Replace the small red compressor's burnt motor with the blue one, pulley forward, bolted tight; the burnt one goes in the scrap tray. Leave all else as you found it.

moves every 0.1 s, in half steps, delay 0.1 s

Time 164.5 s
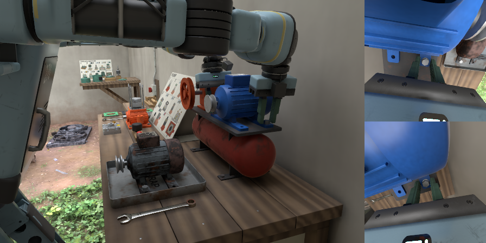C515 R557550432494599516596501527025e508491366 L525552463505598483405500468025e455483506

R500500500505396484500 L500500500493396515500
R500500500505402486500 L500500500495404516500
R500500502505438490500 L500500500497440510500
L500500500500478504500
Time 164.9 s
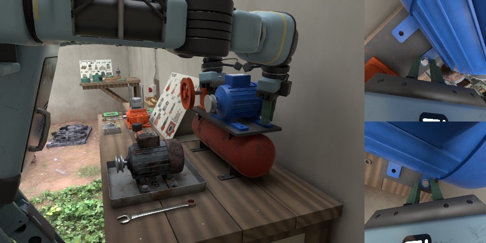C515 R557550432494599516551489585025e508491366 L525552463505598483453488412025e455482506

R500500498500498500500
R500500500498500500475 L500500500500500500475
R500500500500500500500
hold
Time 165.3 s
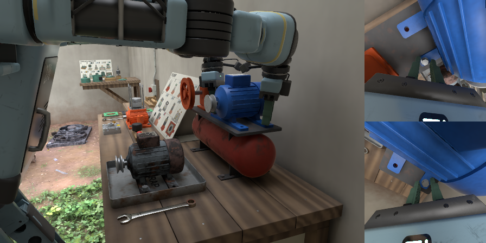C515 R557550432495598516542487590023e508491365 L525552463505599484462487408018e455481506

hold
hold
hold
R500500500500512502500 L500500500500520496500
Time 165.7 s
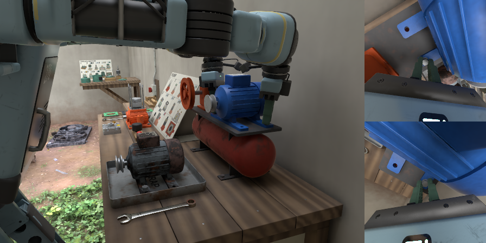C515 R557550432494598517542487590014e508491365 L525552463505599484462487408014e455481506

R500500500498530504500 L500500500501544492500
R500500500497562510500 L500500500503572488500
R500500500497592514500 L500500500505596484500
R498500500495606516500 L500500500507606483500e500504500
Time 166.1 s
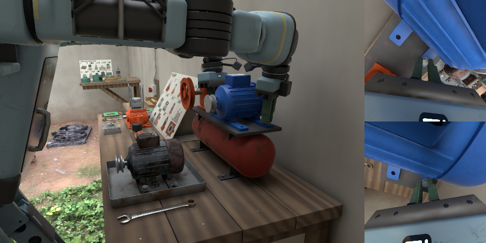C515 R557550432494598517570492571014e508491366 L525552463505598483428492431014e454482506

R498500500495610518500 L500500500507610483500
R498500500495610518500 L500500500507610483500
R498500500495610518500 L500502500506610480500
R498500500494610520500 L500502500506610480500
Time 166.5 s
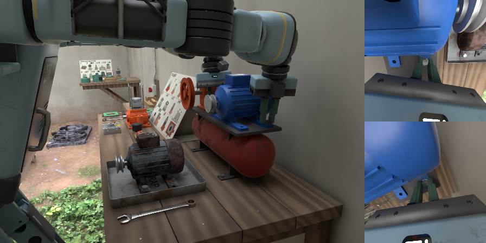C515 R557550432496598517600505497014e508491365 L525552463504599484400505505014e455484506

R498500500494612520500 L502500500506612478500
R496500500494612520500 L502500500506612478500e500500502
R496500500497602518500 L502500500506602480500
R496500500499566514500 L502500500505566486500
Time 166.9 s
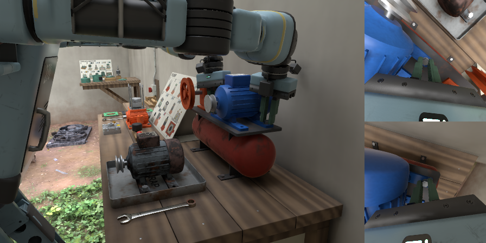C515 R557550432496599516565515425014e508491365 L525552463504599483437516576014e454485506

hold
L500502498498506498500
hold
R498500502500502502510 L500502498498502500510
